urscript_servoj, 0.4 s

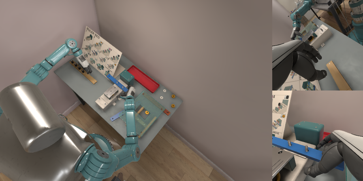R joints 27 21 -36 94 21 -43 60, 557 -74 72, 18 62 -77, 98 -17 10, 47, tips 17 3 125, 14 87 126, 6 43 73. L joints 58 32 -35 63 85 -98 -84, 518 254 136, 0 0 -100, 20 98 0, 34, tips 15 -22 124, 24 -72 125, 6 -72 125. Torso joints 344. Base. Camera 111 -334 1120, 41 16 -90, 49 -87 7
servoj([0.4688, 0.3749, -0.6235, 1.6333, 0.3693, -0.7435, 1.0402]) # right
rq_move(131) # right
set_thumb([0.017, 0.003, 0.125]) # right
set_index([0.014, 0.087, 0.126]) # right
set_middle([0.006, 0.043, 0.073]) # right
servoj([1.0145, 0.5617, -0.6190, 1.0985, 1.4797, -1.7150, -1.4660]) # left
rq_move(164) # left
set_thumb([0.015, -0.022, 0.124]) # left
set_index([0.024, -0.072, 0.125]) # left
set_middle([0.006, -0.072, 0.125]) # left
set_torso([0.344])
set_base([0.000, 0.000, 0.0000])

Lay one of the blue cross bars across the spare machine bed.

servoj([0.5033, 0.4150, -0.6306, 1.6813, 0.4376, -0.8026, 1.0134]) # right
rq_move(123) # right
set_thumb([0.015, 0.003, 0.124]) # right
set_index([0.016, 0.093, 0.126]) # right
set_middle([0.006, 0.043, 0.074]) # right
servoj([1.0154, 0.5605, -0.6198, 1.0981, 1.4790, -1.7149, -1.4650]) # left
rq_move(162) # left
set_base([0.000, 0.000, 0.0001])
